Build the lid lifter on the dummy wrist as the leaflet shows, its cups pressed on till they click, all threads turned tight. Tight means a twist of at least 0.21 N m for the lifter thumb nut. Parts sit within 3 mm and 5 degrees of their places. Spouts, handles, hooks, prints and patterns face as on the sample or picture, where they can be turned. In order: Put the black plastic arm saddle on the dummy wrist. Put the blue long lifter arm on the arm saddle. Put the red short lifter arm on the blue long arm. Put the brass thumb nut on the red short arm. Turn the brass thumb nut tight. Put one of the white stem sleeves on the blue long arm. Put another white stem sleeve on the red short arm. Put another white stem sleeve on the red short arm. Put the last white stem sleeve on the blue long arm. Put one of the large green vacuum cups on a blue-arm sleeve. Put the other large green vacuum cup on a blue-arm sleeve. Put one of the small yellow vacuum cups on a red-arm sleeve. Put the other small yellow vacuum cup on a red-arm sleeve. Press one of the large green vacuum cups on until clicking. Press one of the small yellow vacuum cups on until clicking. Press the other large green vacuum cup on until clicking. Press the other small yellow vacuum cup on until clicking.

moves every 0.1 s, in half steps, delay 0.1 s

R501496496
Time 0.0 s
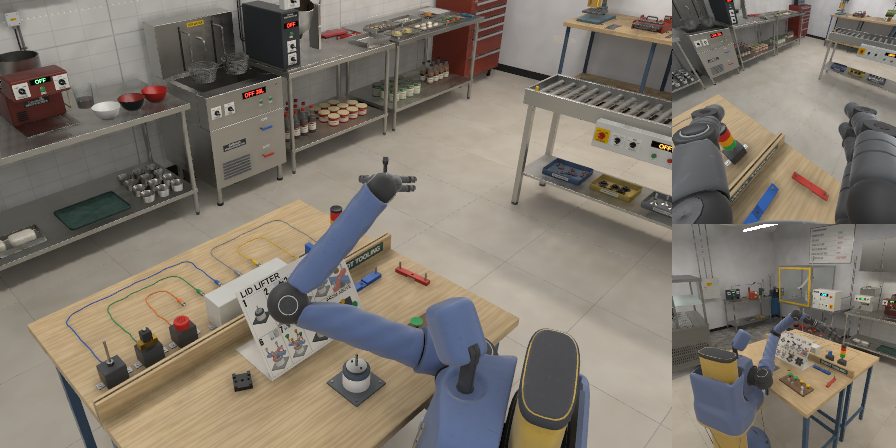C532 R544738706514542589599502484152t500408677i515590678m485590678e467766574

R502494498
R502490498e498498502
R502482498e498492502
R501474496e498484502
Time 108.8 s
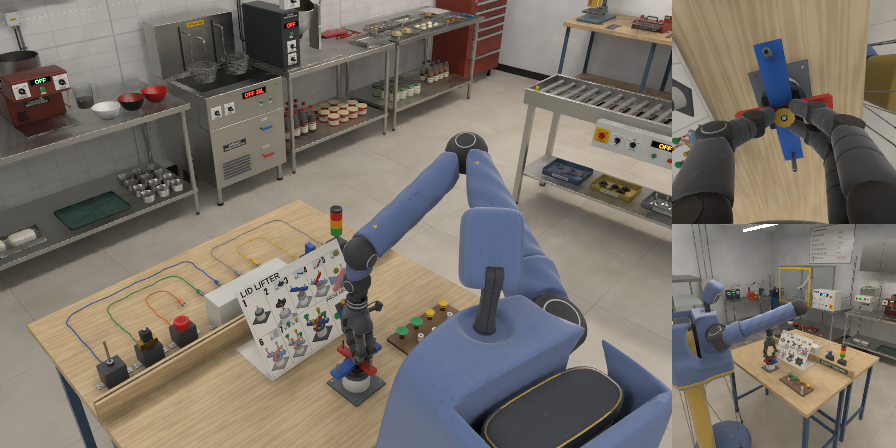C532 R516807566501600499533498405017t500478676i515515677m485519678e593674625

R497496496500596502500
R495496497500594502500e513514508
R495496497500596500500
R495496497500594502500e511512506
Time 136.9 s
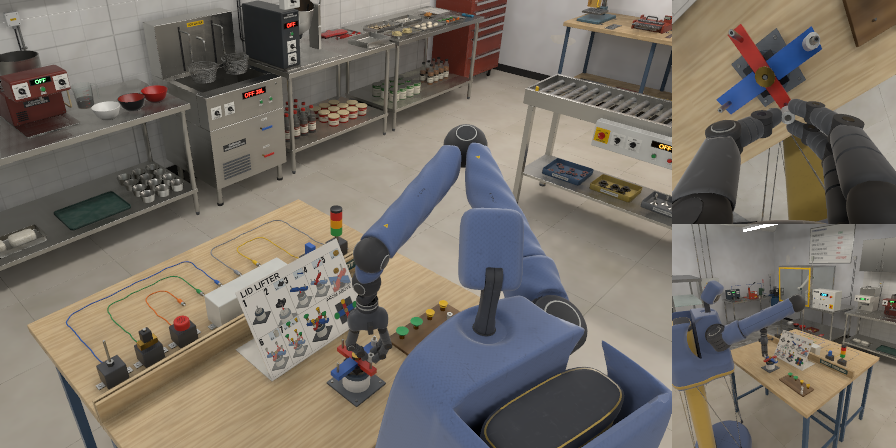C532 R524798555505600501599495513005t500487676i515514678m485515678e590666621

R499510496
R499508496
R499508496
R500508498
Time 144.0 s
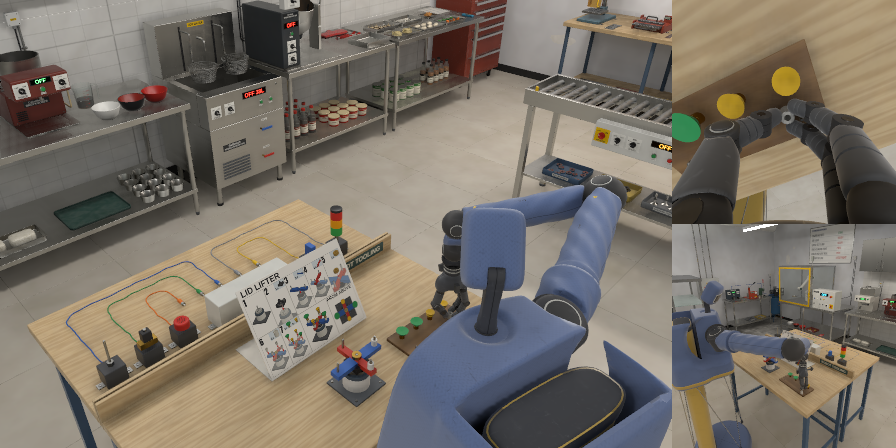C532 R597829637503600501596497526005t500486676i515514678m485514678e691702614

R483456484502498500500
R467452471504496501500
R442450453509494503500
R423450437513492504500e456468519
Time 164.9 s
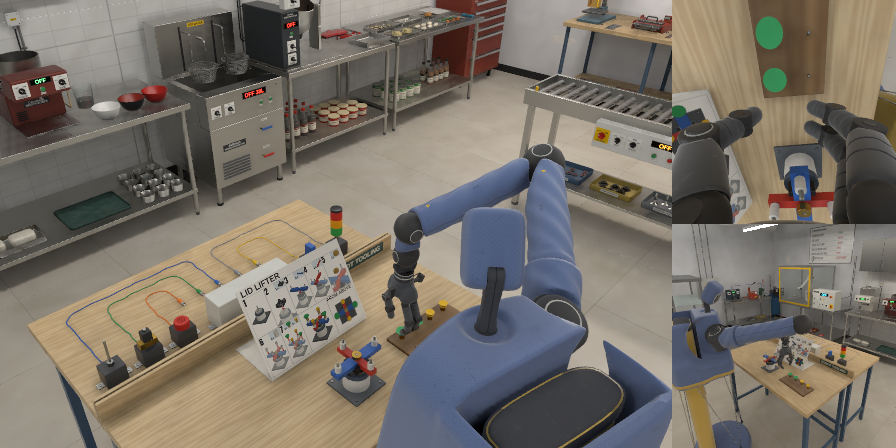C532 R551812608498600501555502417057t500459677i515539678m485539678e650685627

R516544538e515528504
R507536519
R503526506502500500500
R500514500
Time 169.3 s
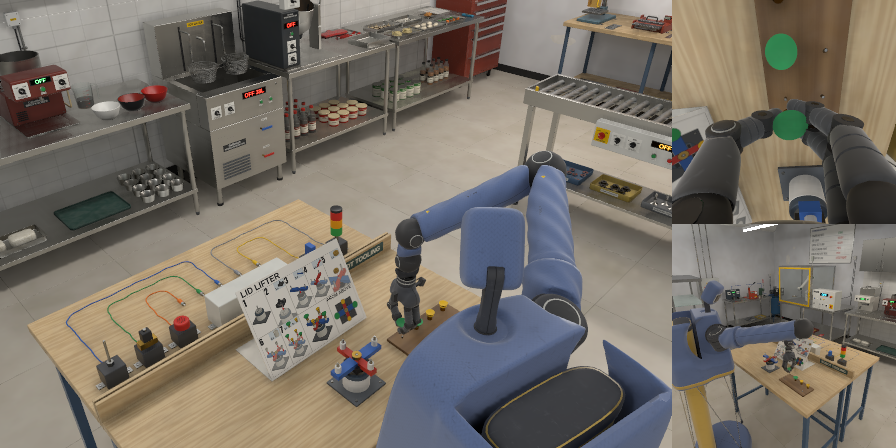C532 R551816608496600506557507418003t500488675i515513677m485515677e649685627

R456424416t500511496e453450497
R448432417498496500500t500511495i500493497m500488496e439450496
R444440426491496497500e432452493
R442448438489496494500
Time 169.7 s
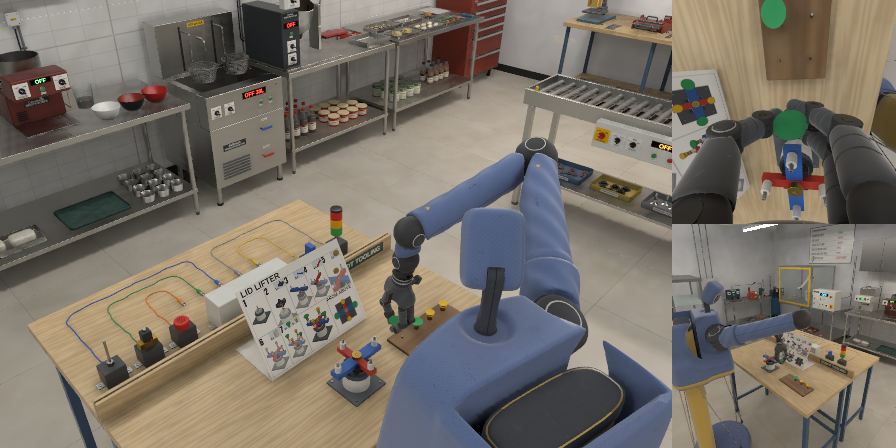C532 R542801592493599510559512420002t500489675i515512677m485515677e635673626

R443460450486498490500
R451480459488498490500
R460496468491500493500
R474510480
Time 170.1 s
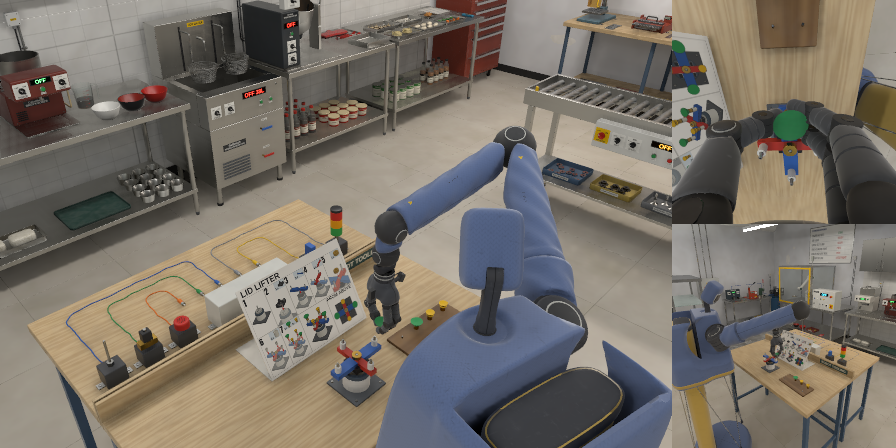C532 R531795582499600502561502421002t500489675i515512677m485515677e620669626

R488516490
R497512494
hold
hold
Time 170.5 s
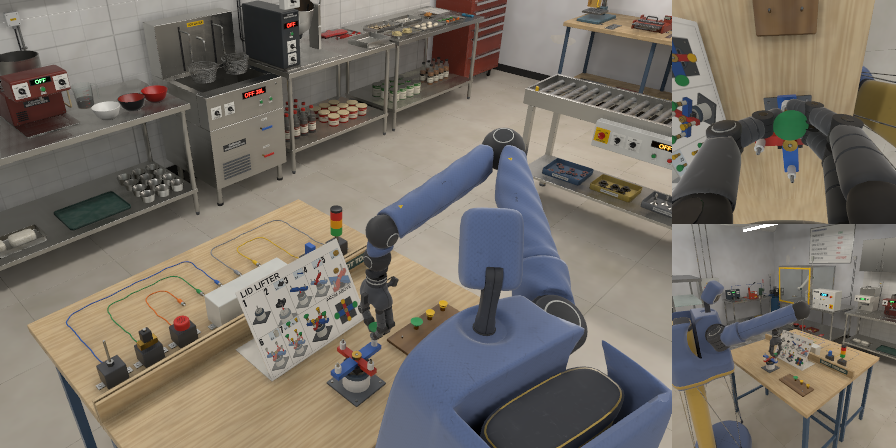C532 R529797581500600500560501420002t500489675i515512677m485515677e618671626

hold
hold
hold
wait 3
R500500498496498501500t500510496i500493498m500487495
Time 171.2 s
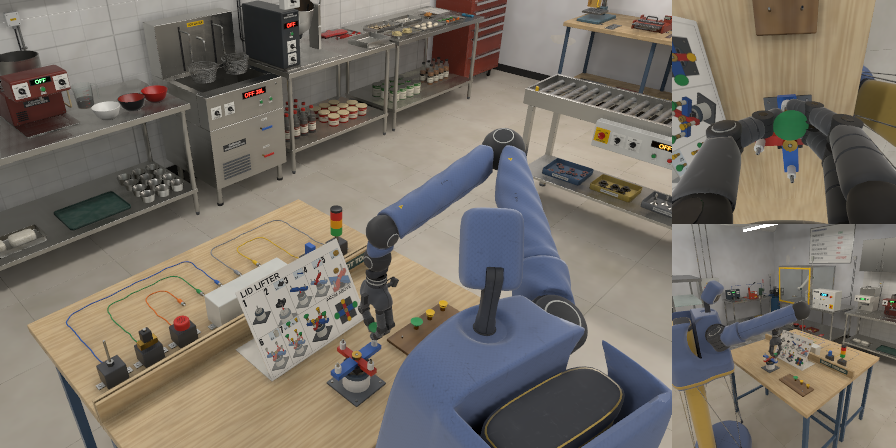C532 R529797581499600500560501420002t500489675i515512677m485515677e618671626

R498504500492498501500e523512504
R498506502488500502500
R496506503
R498506498494500499500
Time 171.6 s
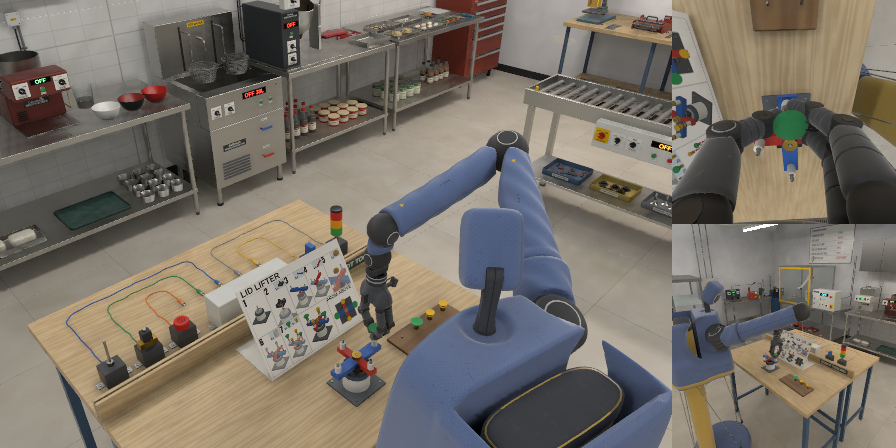C532 R529799581499600494561496421002t500489675i515512677m485514677e621674627

R497506496
R499506496500500500500
R499506496
R501508496
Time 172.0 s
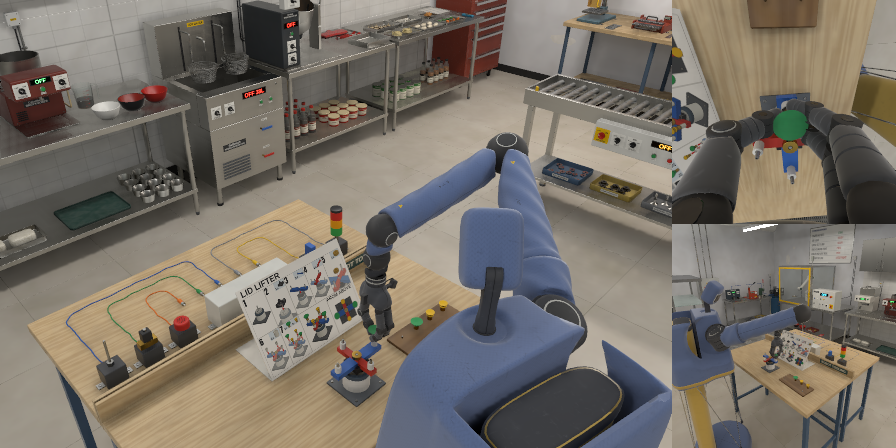C532 R528801581499600493561495421002t500489675i515512677m485514677e621675628

R501508496
R501506496
hold
hold
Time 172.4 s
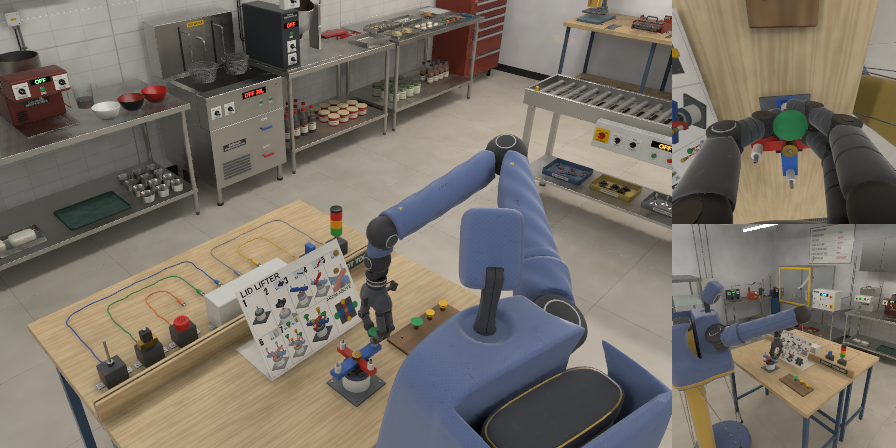C532 R529802581499600493561495421002t500489675i515512677m485514677e621676628

Rt500508497i500495498m500489495
R499496496t500503499i500498499m500495498
Rt500499500i500501500m500501500
R500494498t500498500i500502500m500502500
Rt500497500i500503500m500503500
R499494496t500496500i500504500m500504500
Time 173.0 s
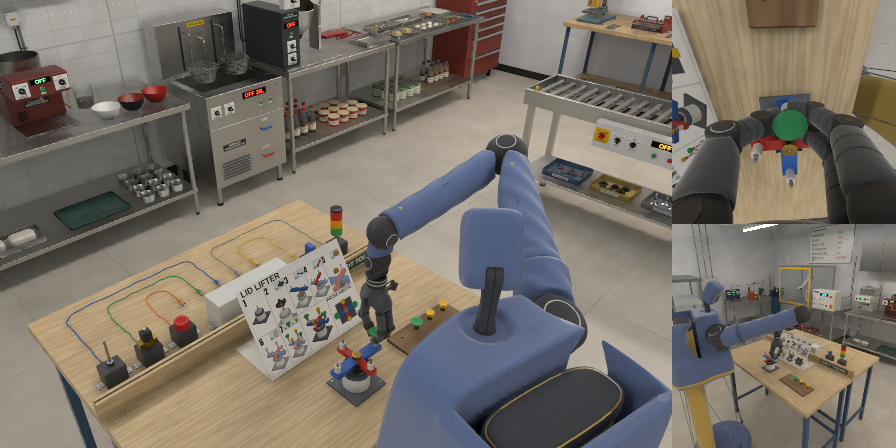C532 R529802581499600493561495421006t500486676i515514677m485517678e621676628

R499492496t500488500i500513501m500511500
R499490496t500480501i500524501m500521500
R500490498t500477501i500524501m500523500
R500488498i500515500m500514500
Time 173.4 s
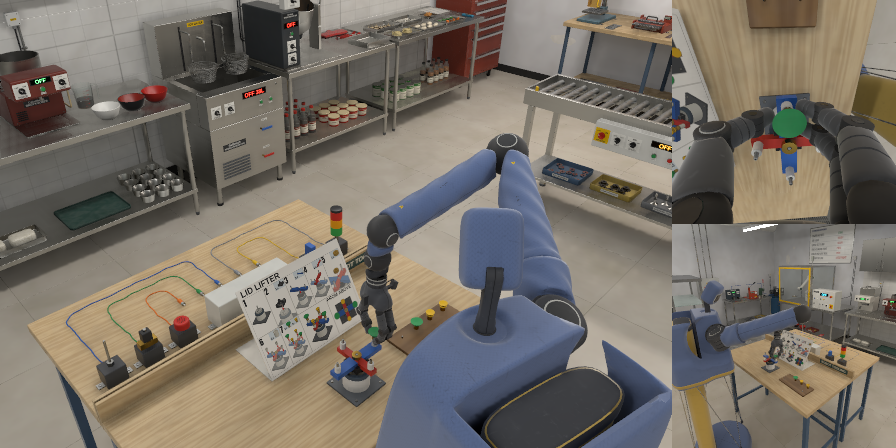C532 R529800581499600493561495421043t500468677i515533678m485534678e622675628

R498486498t500491500i500506500m500505500
R499484496
R499476496
R502466498
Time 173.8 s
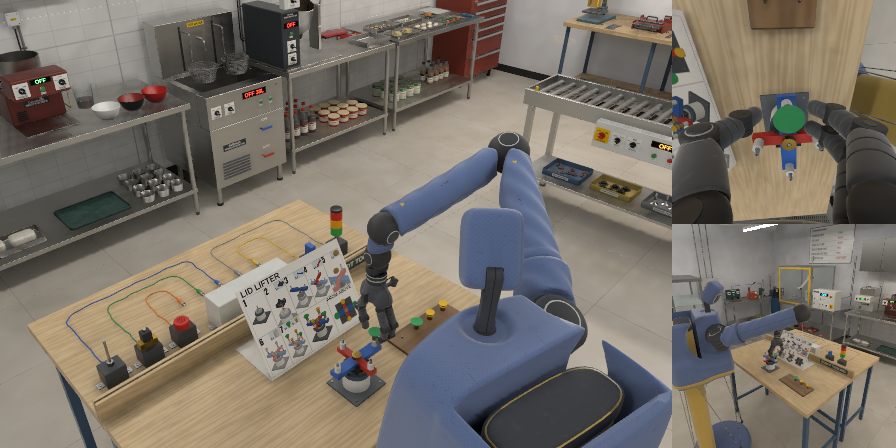C532 R529797581499600493561495421057t500459677i515539678m485540678e622673627

R509460505502500502500e529476489
R519460515505502503500
R533474531511502506500
R550496545515502508500
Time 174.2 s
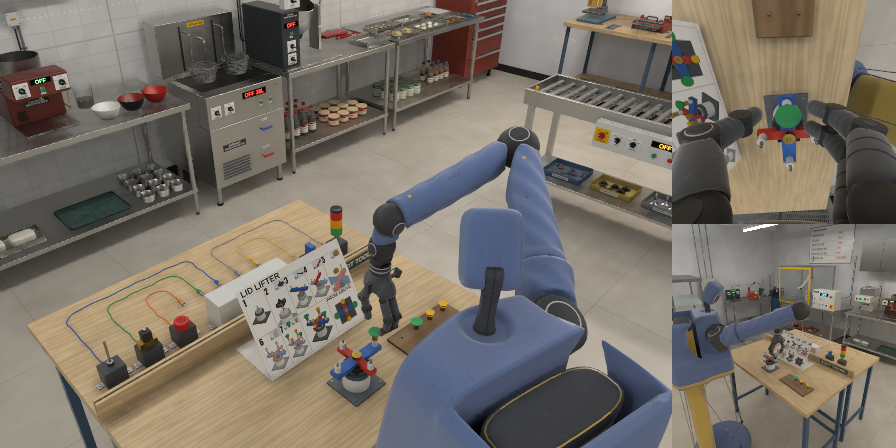C532 R534790586495600498560502420057t500459677i515539678m485540678e631669625

R564520561520502509500e595526497
R576538571519502507500e603538496
R579550576515502504500e601550496
R577554577510502498500e590556496
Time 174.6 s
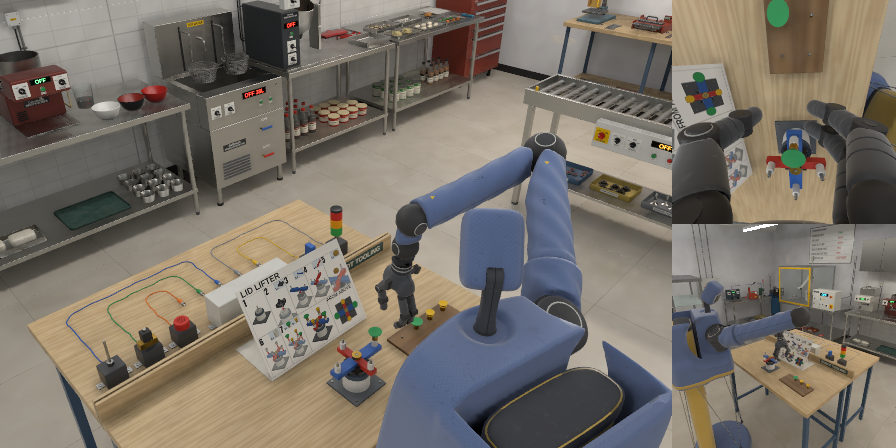C532 R548797600491599509559512420057t500459677i515539678m485540678e651676624

R571556578503504493500e580554495
R563556579496504490500e568550495
R552552575490502489500e544542497
R543550566486502490500e530538499
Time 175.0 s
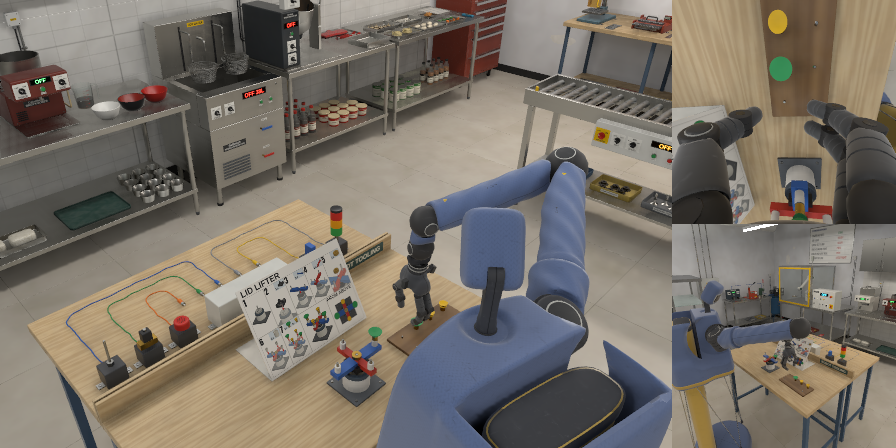C532 R562810617496600506558507419057t500459677i515539678m485540678e665686623

R530546548489502494500e516532501
R521542533495500495500
R511532518500500498500
R505524505
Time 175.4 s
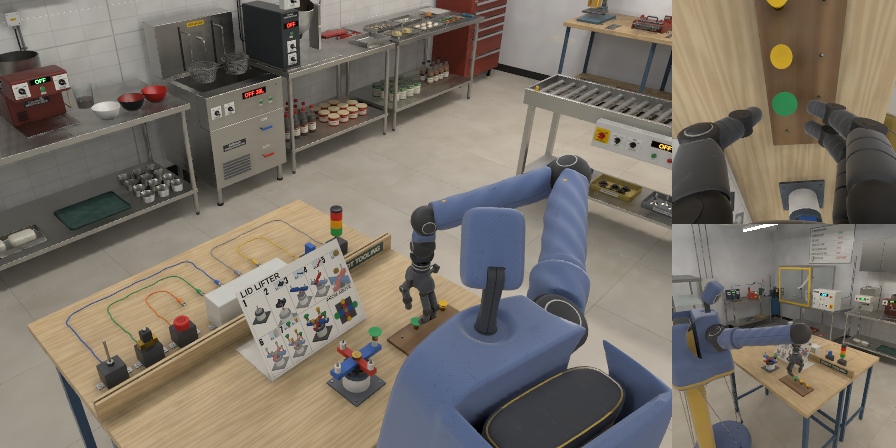C532 R567819625500600500557500418057t500459677i515539678m485540678e667691624

R502510500
R500500498
hold
hold
hold
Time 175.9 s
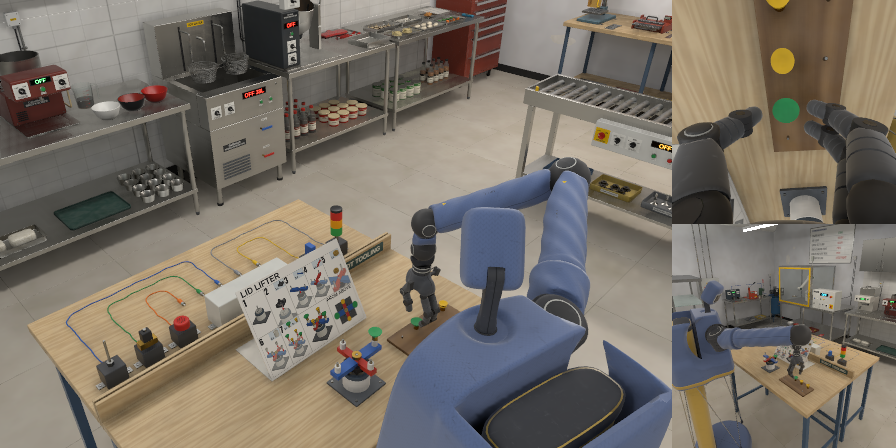C532 R567821625500600500557500418057t500459677i515539678m485540678e667692624

R497508496500500498500t500505500i500495500m500495500
R497518494
R497530496t500505500m500495500
R497534496t500505500i500495500m500495500
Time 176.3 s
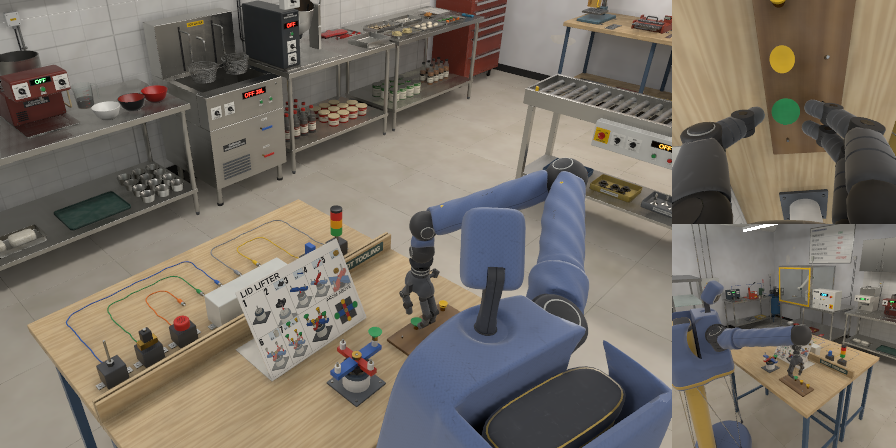C532 R567825625501600500557499418049t500464677i515535678m485535678e665694625

R500530498t500505500i500495500m500495500
R499522496t500505500i500495500m500495500
R499512496t500505500i500495500m500495500
R499506496t500505500i500495500m500495500
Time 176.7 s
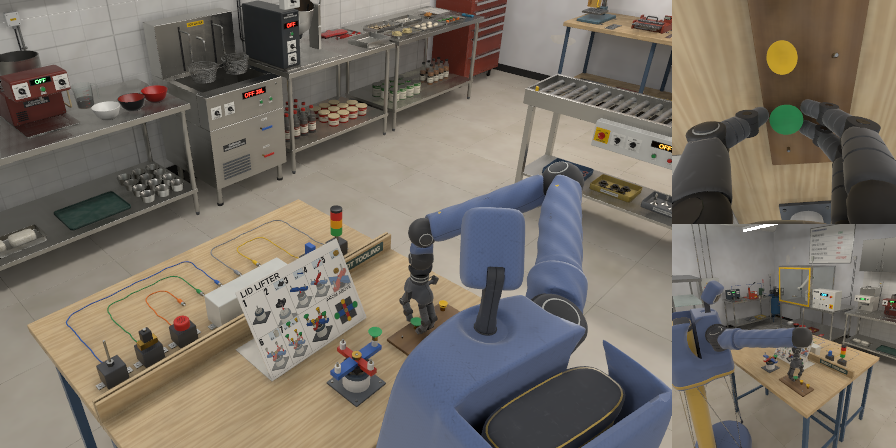C532 R567831625500600500557500418038t500469677i515530678m485530678e664697626

Rt500505500i500495500m500495500
R500498498t500505500i500495500m500495500
Rt500505500i500495500m500495500e502498500
Rt500505500i500495500m500495500
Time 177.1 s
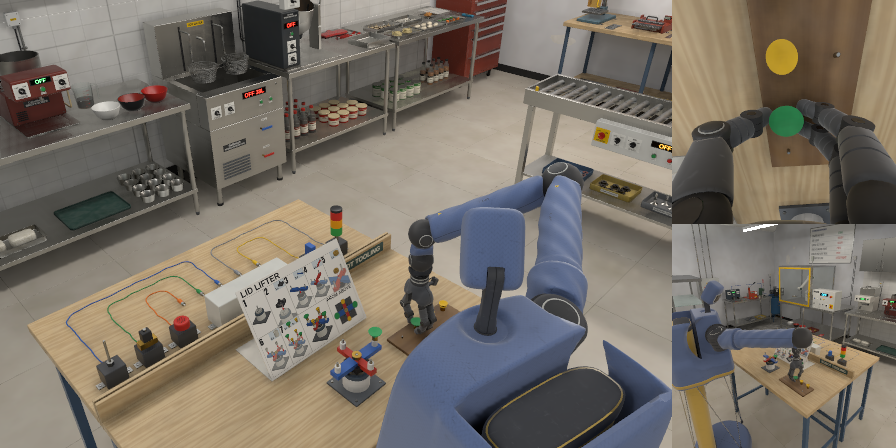C532 R567831625500600500557500418026t500475677i515524678m485524678e663697626

Rt500505500i500495500m500495500
Rt500505500i500495500m500495500
Rt500505500i500495500m500495500
Rt500505500i500495500m500495500
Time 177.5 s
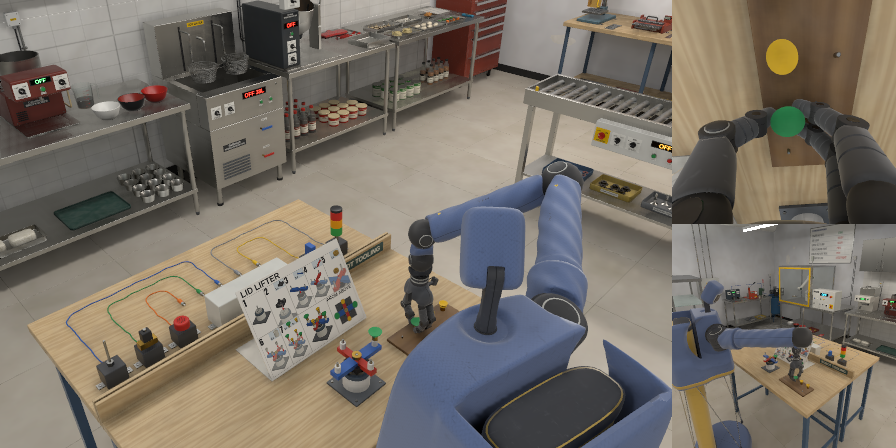C532 R567831625500600500557500418015t500481677i515518678m485518678e663697626

Rt500505500i500495500m500495500
Rt500500499i500499500m500495500
Rt500503498i500498499m500498499
Rt500508496i500494497m500495497
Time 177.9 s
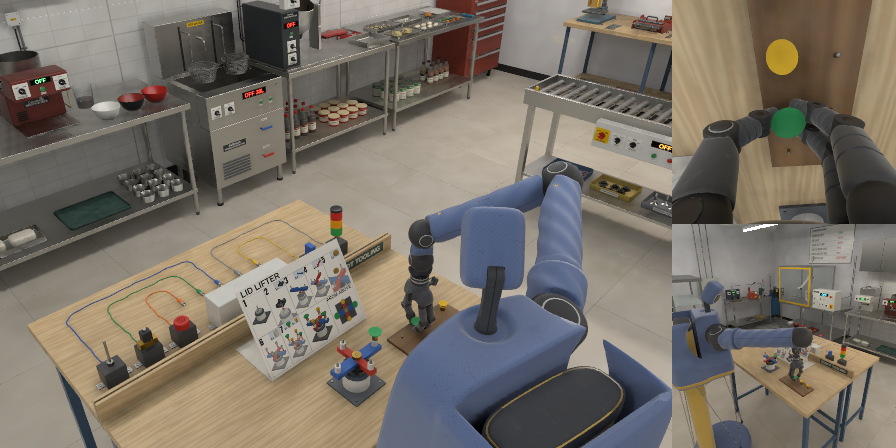C532 R567831625500600500557500418009t500483676i515516678m485515678e663697626

Rt500514495i500490496m500491496
Rt500513495m500491496
Ri500491497m500491497
Ri500491497
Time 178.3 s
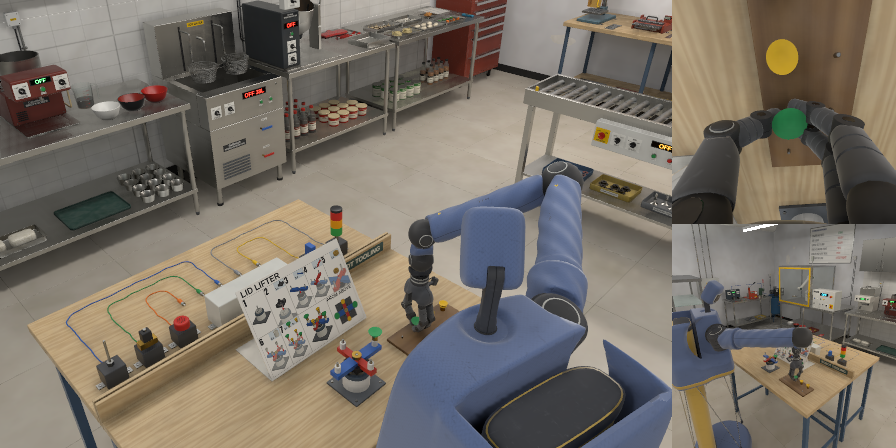C532 R567831625500600500557500418004t500487675i515514677m485514677e663697626

hold
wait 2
R499480496
R499462496
R497438494502500500500
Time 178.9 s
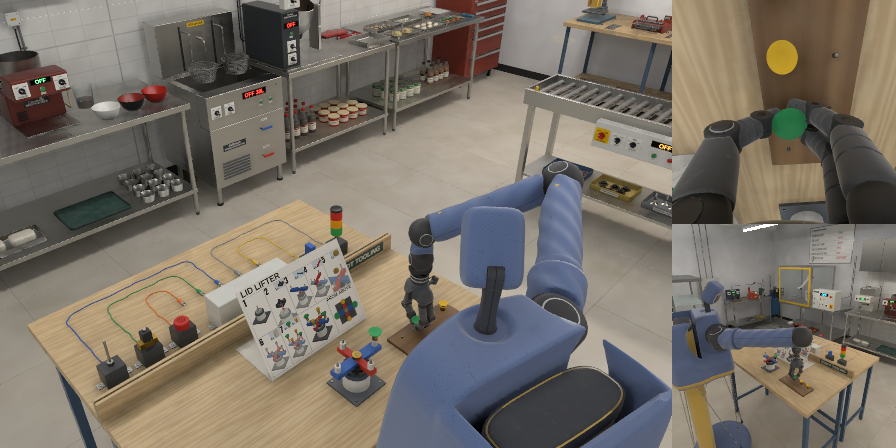C532 R567828625500600500557500418003t500487675i515513677m485513677e664696626

R492418489504498501500e512460486
R482400475509498503500e510450484
R470390462511500504500e504446485
R455398444511500506500e484446490
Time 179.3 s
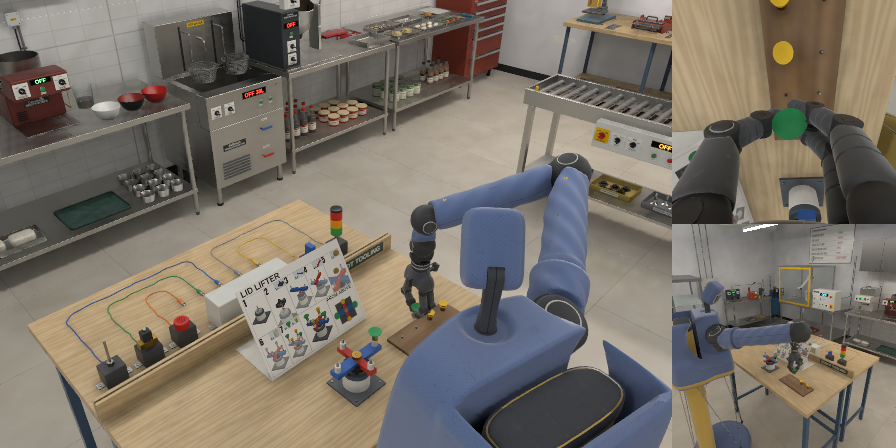C532 R563808621498600506558506419003t500487675i515513677m485513677e666685622

R442410430511498506500e465448497
R430430418507498505500e440450504
R423446409503498506500e420452505
R416460404e406458509
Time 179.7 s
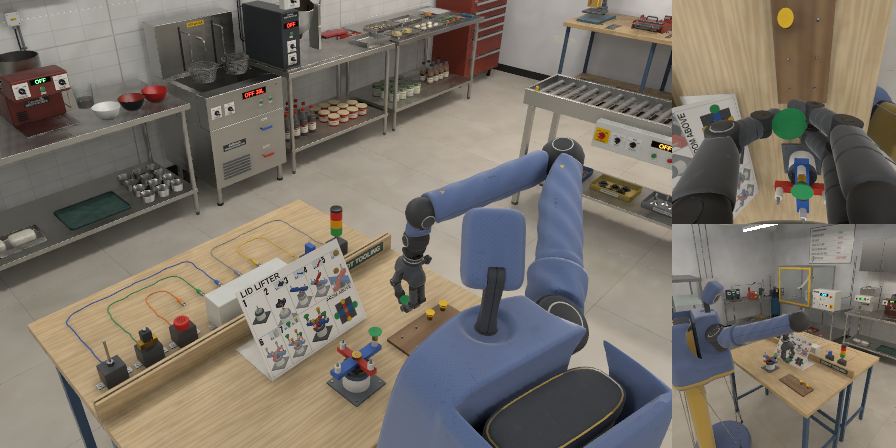C532 R550793605493599512558514420003t500487675i515513677m485513677e653673623

R415472402499498504500e398466508
R415482402496498503500e392474507
R415488402494498503500e387480504
R413492402492498501500e385484500
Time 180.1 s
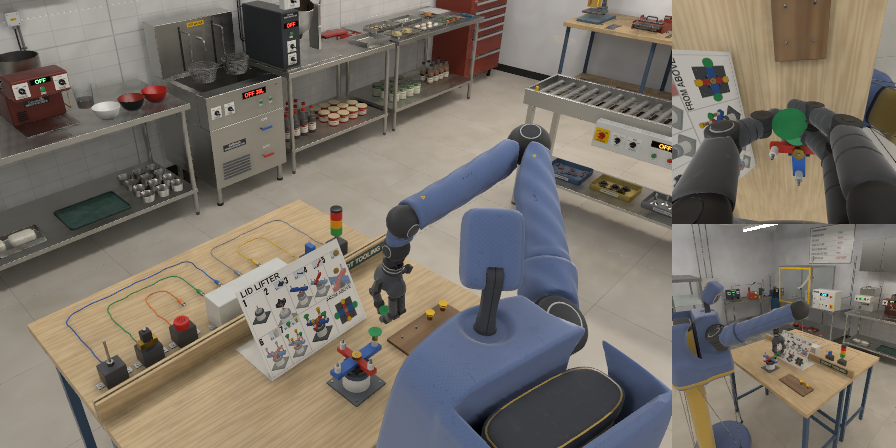C532 R532789585491599511559514420003t500487675i515513677m485513677e627665624

R412492403491498497500e376486496
R412496407489498494500e372492488
R411500411489498492500e372498484
R420508420491498491500e382506482
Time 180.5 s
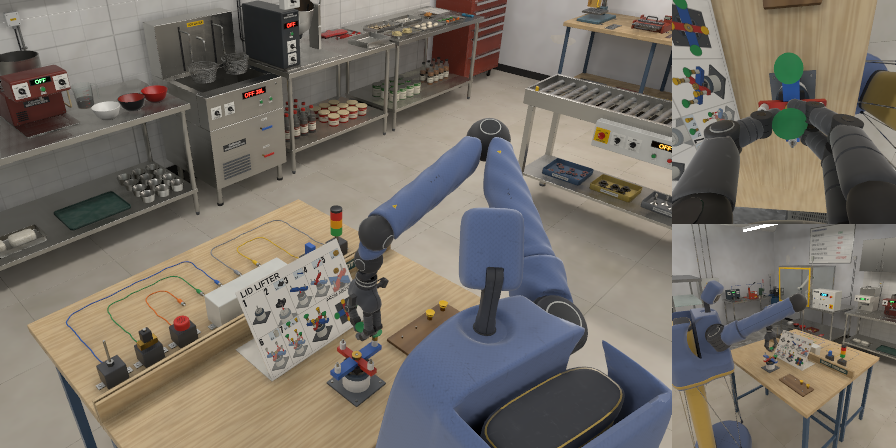C532 R513788566496600504560506420003t500488675i515513677m485513677e597661621

R432516430493500493500e398516484
R449526445495500495500
R463532461
R480530477
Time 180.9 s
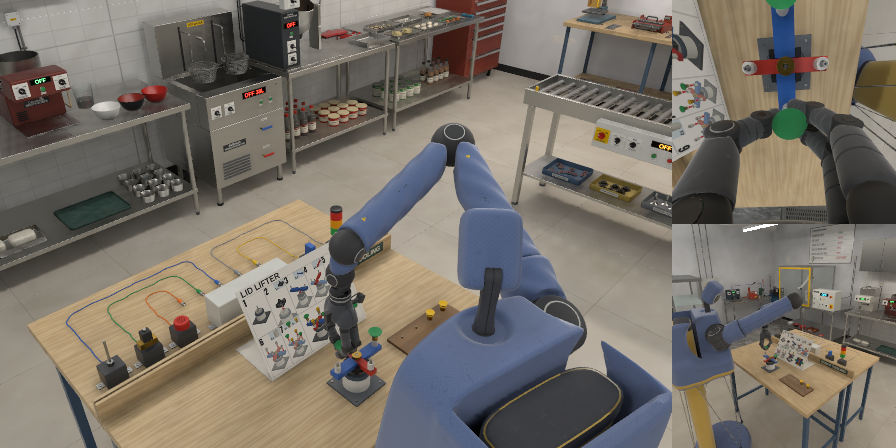C532 R502794554501600501561500420003t500488675i515513677m485513677e578665617

R492526487
R497514496
hold
hold
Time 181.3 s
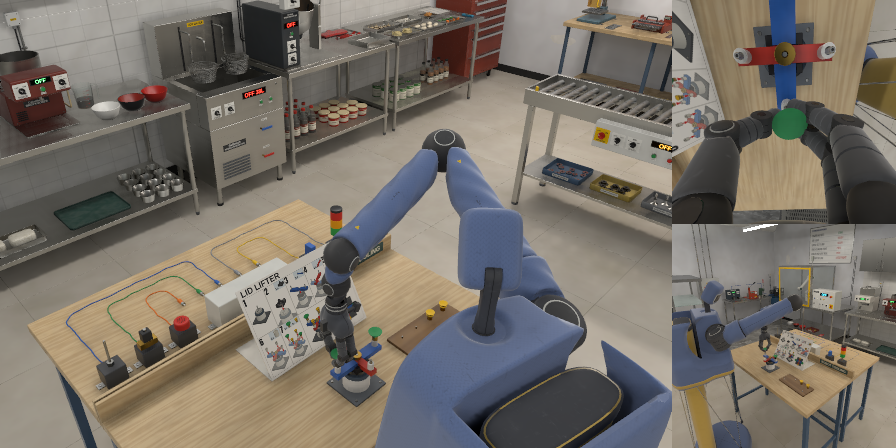C532 R501798553500600501561500421003t500488675i515513677m485513677e575668618

hold
hold
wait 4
R500500498497500496500
R498502498492500491500
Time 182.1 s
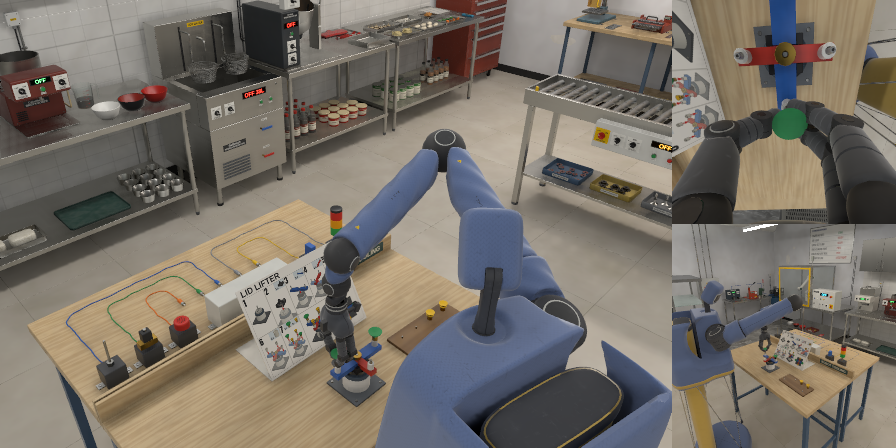C532 R501798553501600500561500421003t500488675i515513677m485513677e575668618

R498504500490500489500
R498506500493500493500
R500506498
R501506496
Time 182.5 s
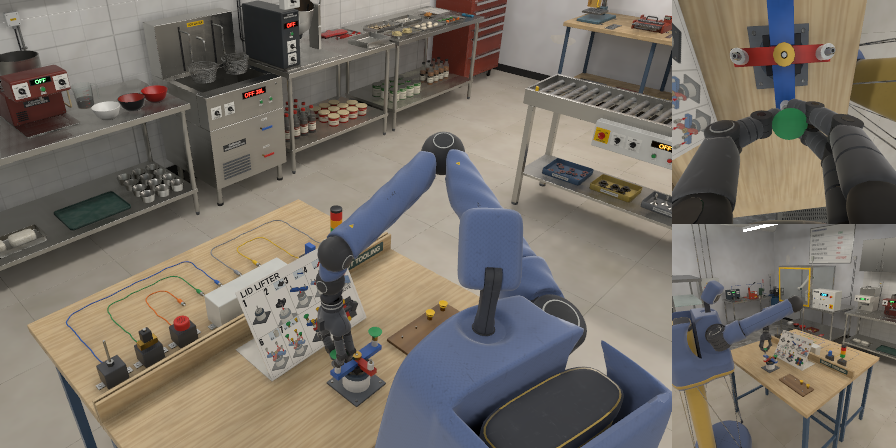C532 R501799554506600495561492421003t500488675i515513677m485513677e575671619

R499506496
R499508496
R499508496
R501508496
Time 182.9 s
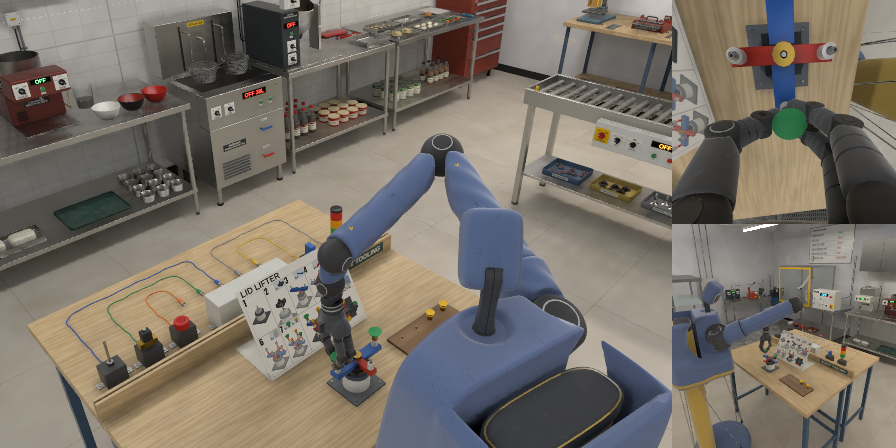C532 R501801553506600495561492421003t500488675i515513677m485513677e574672619

R501506496t500511496i500491497m500491497e500502500
hold
hold
hold
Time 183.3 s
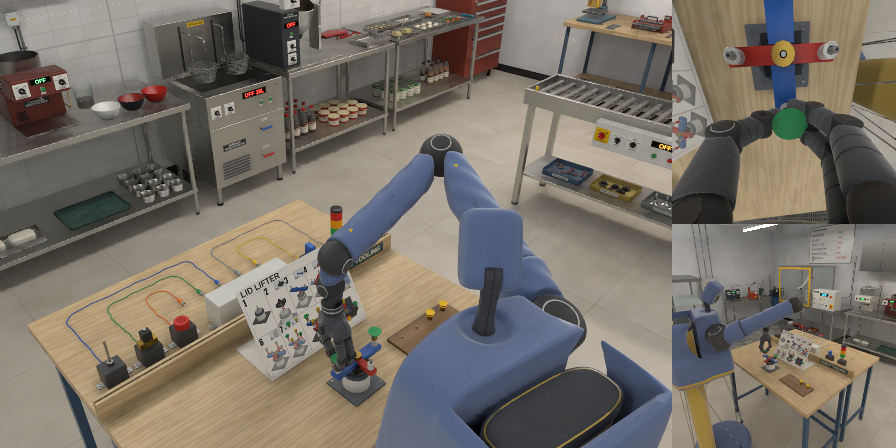C532 R501802553506600495561493421003t500488675i515513677m485513677e574672619

hold
Rt500505498i500495498m500495498
R499496496t500499500i500499500m500499500
R499494496t500498500i500501500m500501500
Rt500498500i500503500m500503500
R500494498t500497500i500504500m500504500
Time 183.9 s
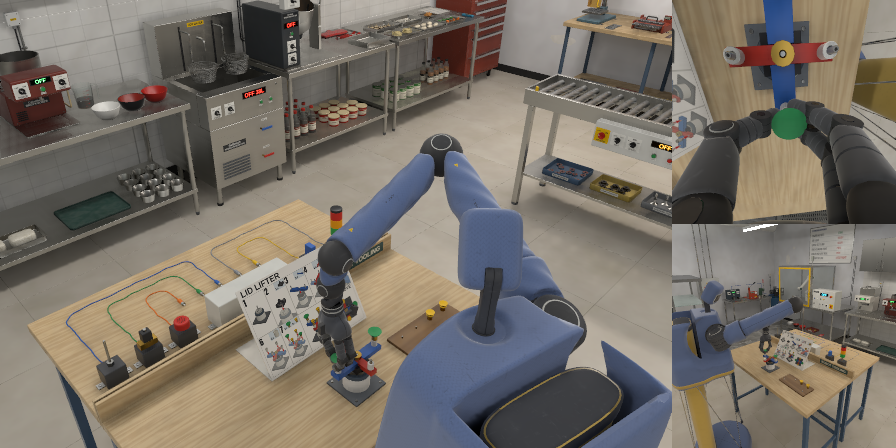C532 R501802553506600495561493421006t500485676i515514677m485514677e574672619

R500494498t500491500i500509500m500509500
R499492496t500482500i500520500m500519500
R499492496t500482501i500519501m500519501
R499490496i500512501m500512501
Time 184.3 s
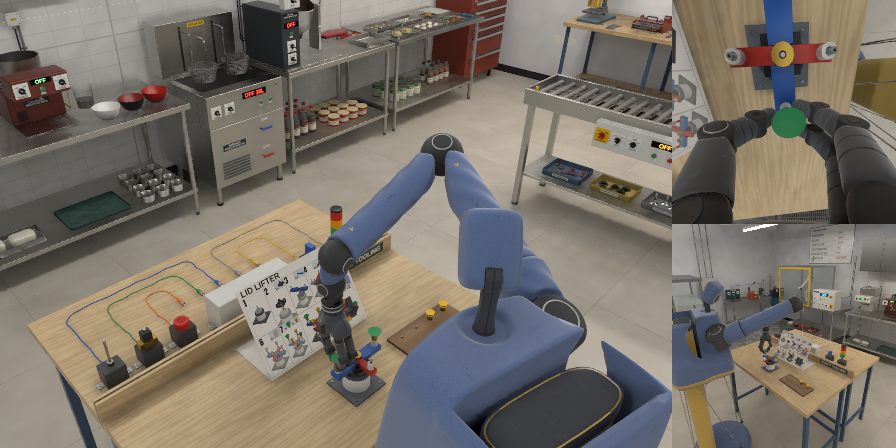C532 R501801553506600495561493421030t500473676i515526677m485526678e574671619

R500488498
R500486498
R500486498t500499500
R499476496
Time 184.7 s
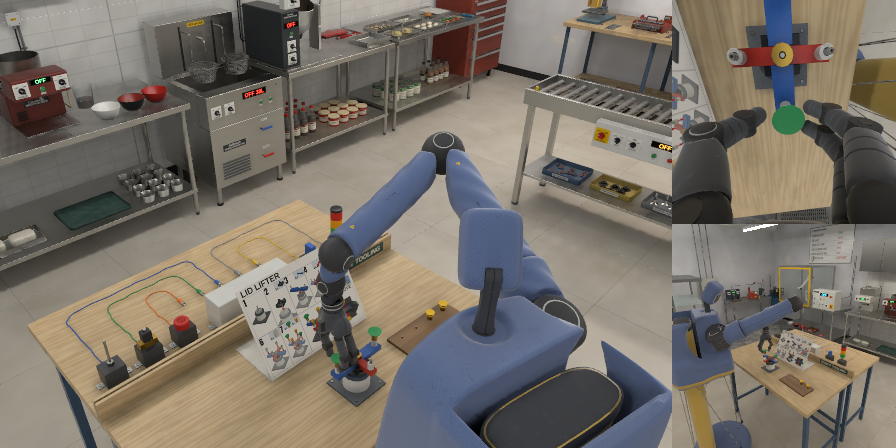C532 R501798553506600495561493421047t500465677i515534678m485534678e575669618

R502466500
R516460510
R532462525
R554470546503500504500e588480516
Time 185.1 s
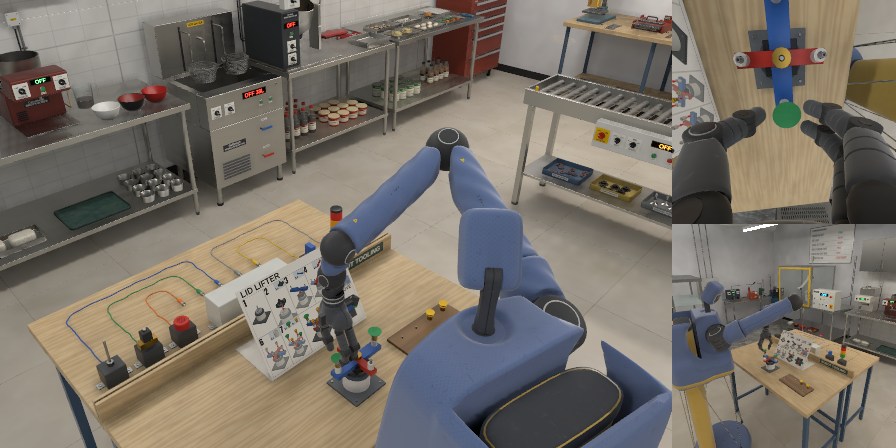C532 R503792555506600495561493421048t500464677i515534678m485534678e582665619

R573480561505500505500e611488521
R586490571507502507500e629498524
R594498578507502507500e639510522
R592504578507500505500e639516518
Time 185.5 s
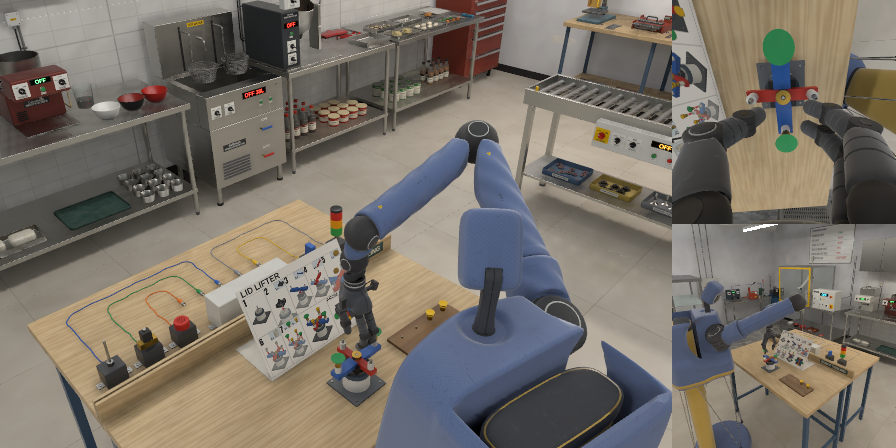C532 R519789569501600498560498420048t500464677i515534678m485534678e609664623

R594508580509500503500e638522512
R592510578e635526507
R594512582506502499500e636532501
R594516580506502499500e631534495
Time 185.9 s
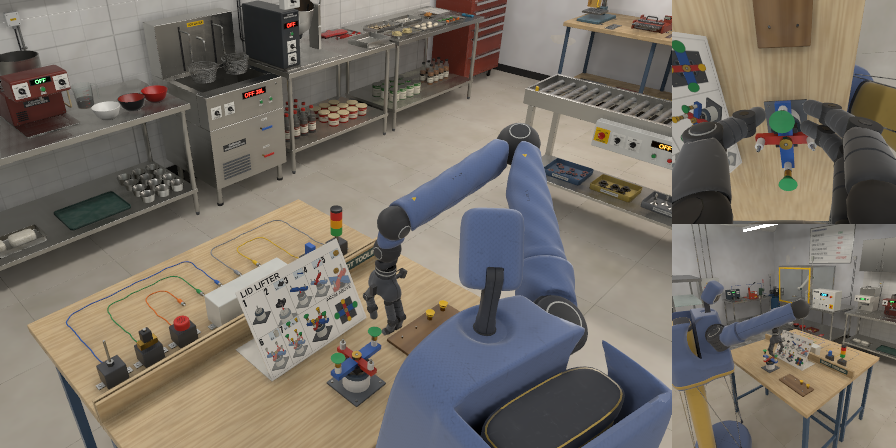C532 R539791587498600502560503420048t500464677i515534678m485534678e638669624

R590516581e624536488
R589514587e623540482
R583514590504502497500e612542480
R576518597e598544480
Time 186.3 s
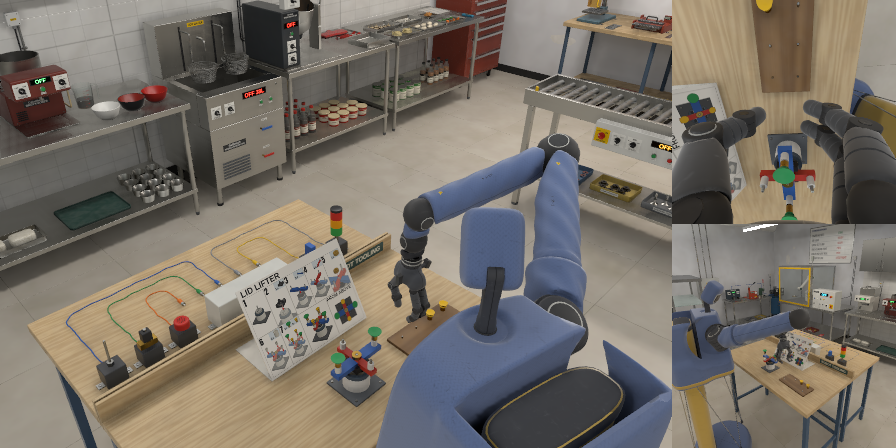C532 R559795605498600504560504420048t500464677i515534678m485534678e663677621

R569524600499502496500e582542483
R560536598497502496500e565544488
R555548588497500496500e547544492
R546560572497500496500e530540497
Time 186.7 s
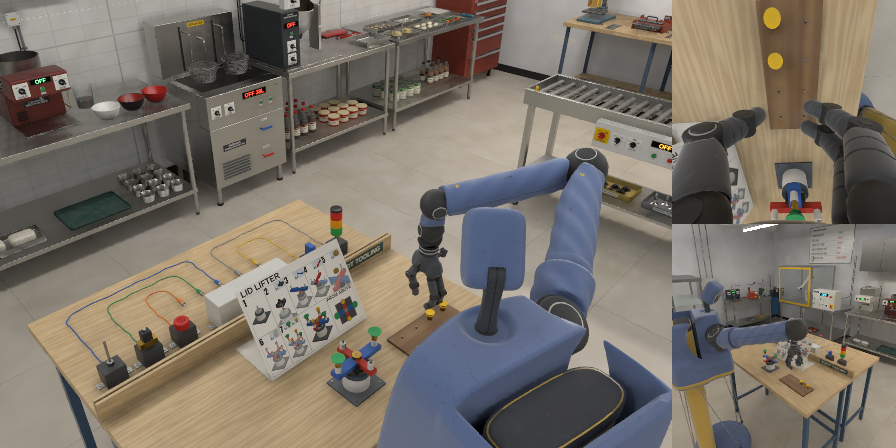C532 R573802626499600502559502419048t500464677i515534678m485534678e678685618

R533564553498502498500
R520562533
R511556518
R503544506
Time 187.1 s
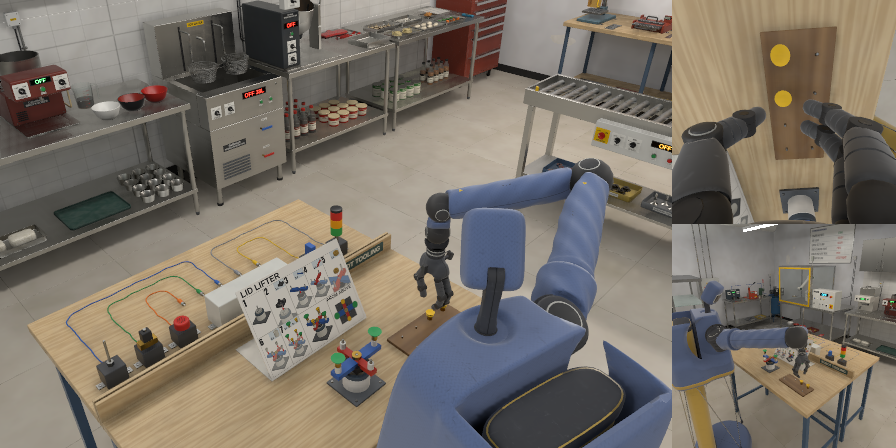C532 R580815636500600499558500419048t500464677i515534678m485534678e679692618

R498530500
R497512496
hold
R500496498
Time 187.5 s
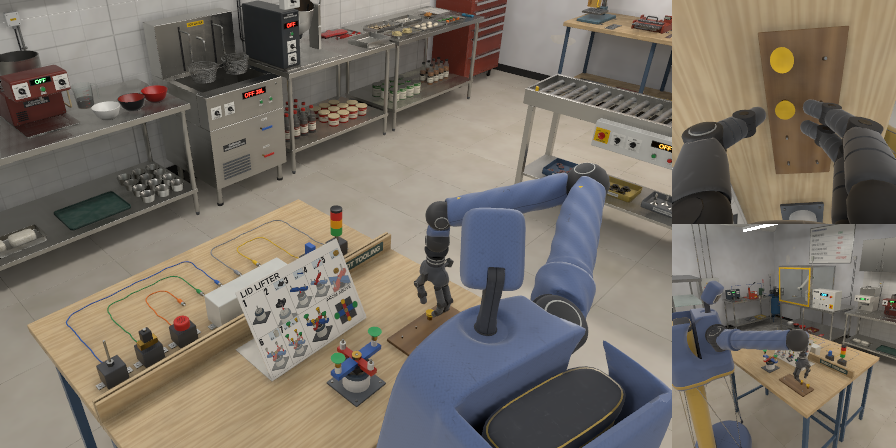C532 R580821637500600500558500419048t500464677i515534678m485534678e679695619

hold
hold
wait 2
R497506496t500504500i500495500m500495500
R497518496500498500500t500505500m500494500e495508505
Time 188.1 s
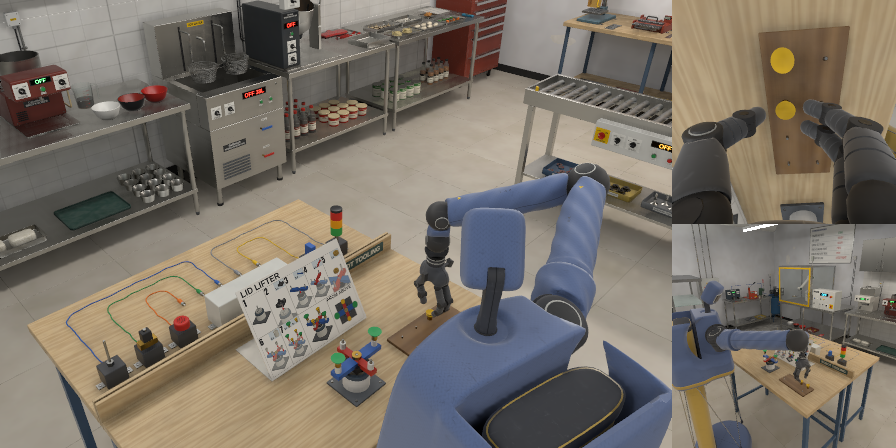C532 R580821637500600500558500419047t500464677i515534678m485534678e679695619

R499530496t500505500i500495500e491508506
R500534498t500505500i500495500m500494500e493514505
R500532498t500505500i500495500m500494500e499530506
R500520498500500500500t500505500i500495500m500494500e505530503
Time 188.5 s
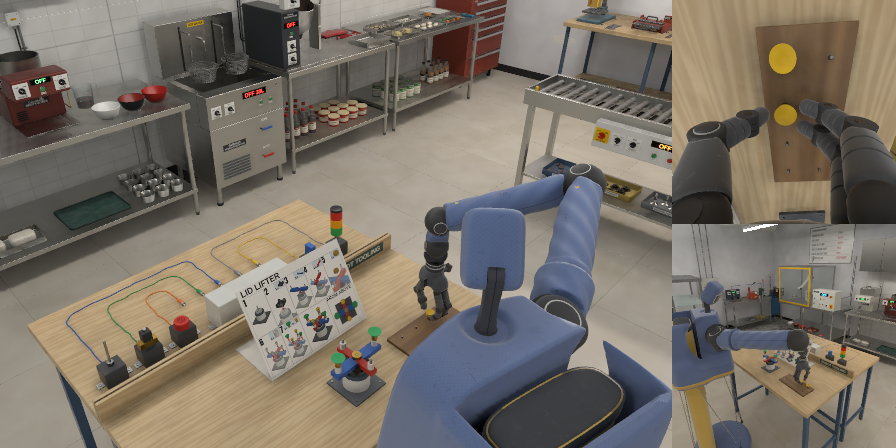C532 R580828637500600500559500419035t500471677i515528678m485528678e677698621

R501514496t500505500i500495500m500494500e507530503
R499506496t500505500i500495500m500494500e508526501
Rt500505500i500495500m500494500e506514499
Rt500505500i500495500m500494500
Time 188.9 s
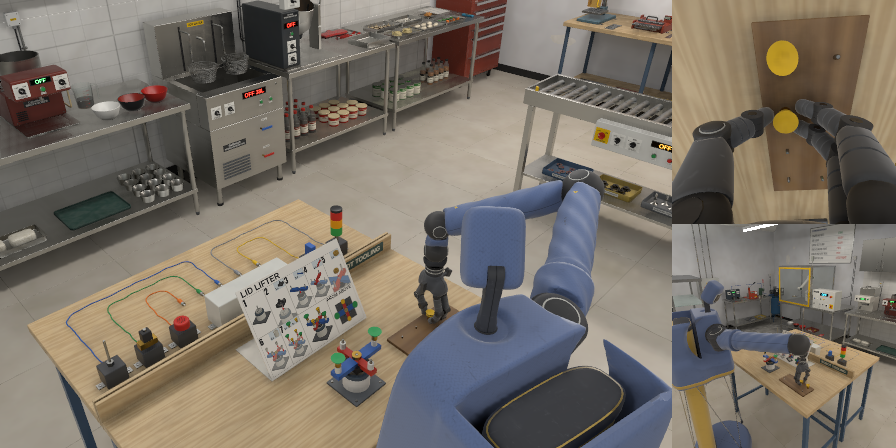C532 R580831637500600500559500419022t500477677i515522678m485520678e677702621

Rt500505500i500495500m500494500
Rt500505500i500495500m500494500
Rt500505500i500495500m500494500
Rt500501500i500495500m500499500
